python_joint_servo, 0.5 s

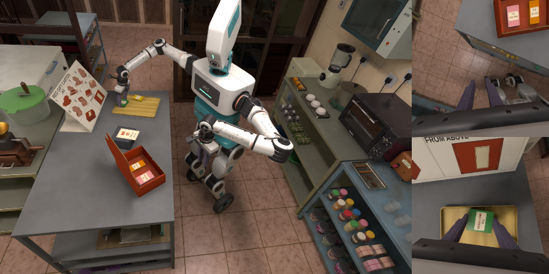R joints 103 86 -125 88 82 -63 57, 396 -597 21, 11 -14 -98, -78 -62 0, 70. L joints 109 64 -99 130 101 -91 64, 341 250 185, 0 0 -100, 0 -100 0, 30. Torso joints 384. Base. Camera 828 751 1073, -49 -50 -71, -78 62 9
right.servo_j([1.800, 1.506, -2.178, 1.544, 1.437, -1.092, 0.995])
right.gripper.move(0.070)
left.servo_j([1.903, 1.126, -1.731, 2.262, 1.770, -1.587, 1.124])
left.gripper.move(0.030)
torso.move(0.384)
base.move(0.000, 0.000, 0.000)

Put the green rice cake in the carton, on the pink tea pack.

right.servo_j([1.864, 1.525, -2.069, 1.691, 1.403, -1.274, 1.043])
left.servo_j([1.903, 1.126, -1.731, 2.261, 1.770, -1.587, 1.124])
